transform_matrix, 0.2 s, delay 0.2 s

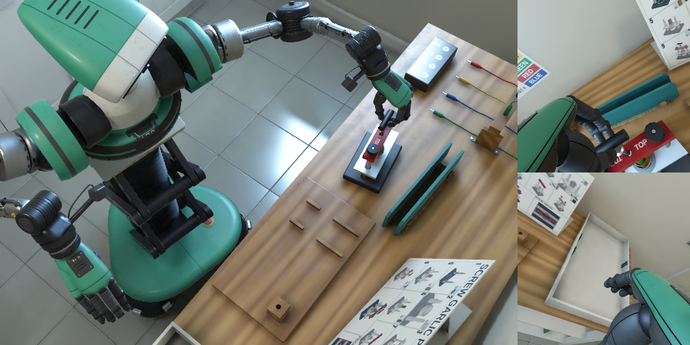R 457 -299 1168, 0 0 -100, 100 0 0, 96, tips 15 -12 123, 21 106 124, 4 106 125, -13 107 122, -28 104 102. L 517 467 1098, 1 0 -100, -95 -31 -1, 11, tips 15 -32 124, 24 -58 125, 6 -58 125, -10 -43 56, -22 -42 51. Base. Camera 935 -289 2223, -39 32 -86, 65 76 -2
right matrix: 0.000 1.000 -0.001 0.457 1.000 0.000 0.000 -0.299 0.000 -0.001 -1.000 1.168; gripper: 0.096; thumb: 0.015 -0.012 0.123; index: 0.021 0.106 0.124; middle: 0.004 0.106 0.125; ring: -0.013 0.107 0.122; little: -0.028 0.104 0.102
left matrix: 0.310 -0.951 0.011 0.517 -0.951 -0.310 -0.003 0.467 0.006 -0.010 -1.000 1.098; gripper: 0.011; thumb: 0.015 -0.032 0.124; index: 0.024 -0.058 0.125; middle: 0.006 -0.058 0.125; ring: -0.010 -0.043 0.056; little: -0.022 -0.042 0.051
base: 0.000 0.000 0.000

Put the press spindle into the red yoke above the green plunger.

right matrix: 0.000 1.000 0.000 0.457 1.000 0.000 0.000 -0.299 0.000 0.000 -1.000 1.168
left matrix: 0.309 -0.951 0.012 0.517 -0.951 -0.309 -0.003 0.467 0.006 -0.010 -1.000 1.088; gripper: 0.000; thumb: 0.017 -0.052 0.117; index: 0.022 -0.048 0.121; middle: 0.006 -0.048 0.120; little: -0.021 -0.042 0.051
